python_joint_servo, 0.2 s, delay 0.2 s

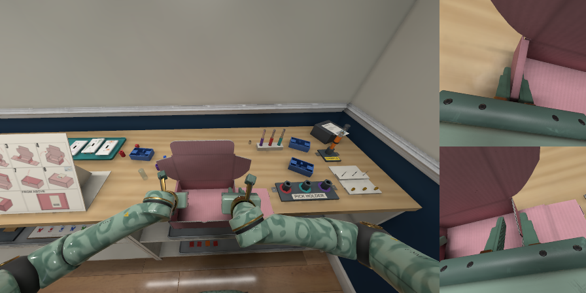R joints 41 27 -77 126 29 -117 119, 428 -68 87, 77 2 -63, -1 -100 -5, 26. L joints 32 36 -59 120 40 -100 96, 447 153 24, 57 0 -82, 0 -100 1, 9. Torso joints 329. Base. Head -2 43. Camera 151 -2 571, 73 -3 -68, -3 -100 0
right.servo_j([0.716, 0.467, -1.345, 2.201, 0.499, -2.041, 2.076])
right.gripper.move(0.026)
left.servo_j([0.562, 0.636, -1.037, 2.095, 0.694, -1.749, 1.673])
left.gripper.move(0.009)
torso.move(0.329)
base.move(0.000, 0.000, 0.000)
head.move(-0.035, 0.752)

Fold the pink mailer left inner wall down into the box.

right.servo_j([0.770, 0.963, -1.153, 2.384, 0.919, -1.331, 1.828])
right.gripper.move(0.022)
left.servo_j([0.557, 0.638, -1.045, 2.090, 0.672, -1.732, 1.671])
left.gripper.move(0.000)
head.move(-0.032, 0.752)
